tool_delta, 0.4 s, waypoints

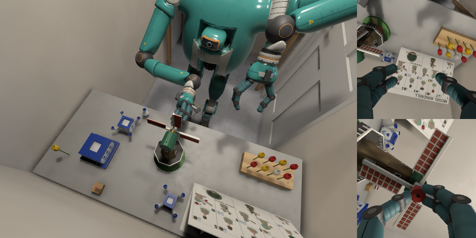R 8 627 299, -34 -4 -94, 49 -86 -15, 15, tips 0 -16 146, 12 16 146, -12 16 147. L 256 499 309, -13 84 -53, 99 9 -11, 63, tips 0 41 145, 12 -40 147, -12 -40 147. Base. Camera 832, 3 89 46, 100 -3 0

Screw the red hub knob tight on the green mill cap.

R503500500500500593486t500513495i500489496m500490496 L500500500500500500501t500500500i500500500m500500500 B500500500
